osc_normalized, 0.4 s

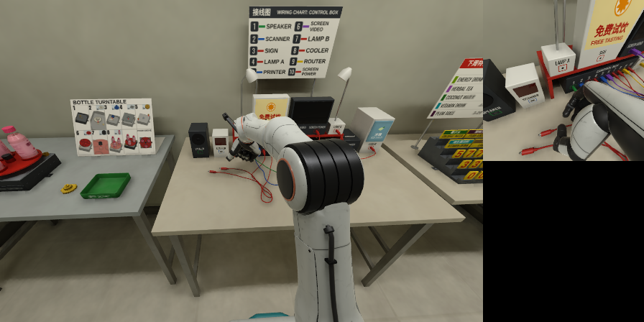R 775 153 77, 14 50 -85, 74 -63 -25, 8, tips 25 46 155, 25 87 157, 9 62 105, -14 57 94, -30 56 85. Base. Head -3 37. Camera 29 152 622, 80 -4 -60, -5 -100 0

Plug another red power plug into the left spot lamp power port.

[0.003, 0.213, -0.121, -0.004, -0.209, 0.402, 0.90, 0.000, 0.000, 0.000, 0.000, 0.000, 0.000, 0.000, 0.000, 0.000, 0.000, 0.000, 0.000, 0.000, 0.000, 0.000, 0.000, 0.000, 0.000, 0.000, 0.000]
